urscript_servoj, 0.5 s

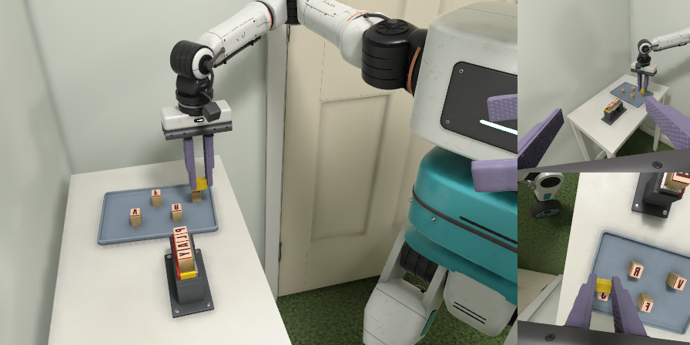R joints 78 113 -88 120 -91 80 -56, 246 -520 79, 1 -1 -100, 89 -45 1, 23. L joints 66 41 -20 141 -84 72 21, 314 12 415, 26 -89 -37, -96 -28 0, 128. Torso joints 302. Base. Camera 719 105 614, -60 -58 -55, -70 72 0
servoj([1.3619, 1.9776, -1.5298, 2.0955, -1.5813, 1.3924, -0.9785]) # right
rq_move(210) # right
servoj([1.1468, 0.7240, -0.3554, 2.4530, -1.4583, 1.2628, 0.3586]) # left
rq_move(0) # left
set_torso([0.302])
set_base([0.000, 0.000, 0.0000])

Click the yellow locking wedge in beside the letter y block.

servoj([1.3775, 1.7171, -1.3159, 2.1043, -1.5177, 1.6122, -0.6808]) # right
rq_move(255) # right
set_base([0.000, 0.000, 0.0003])
